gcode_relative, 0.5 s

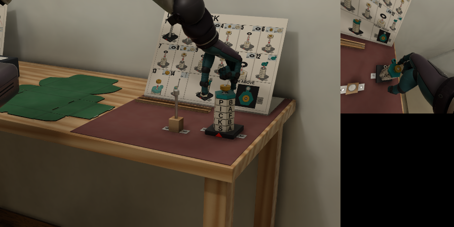R 171 -608 130, 0 0 -100, 58 -81 0, 52, tips 15 1 124, 15 93 125, 6 44 74, -10 40 66, -22 39 60. Base. Camera -1031 -537 465, 95 4 -32, 5 -100 1

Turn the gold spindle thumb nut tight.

G91 G1 X-17.0 Y8.5 Z-0.1 A0.0 B0.0 C0.0 S52.3
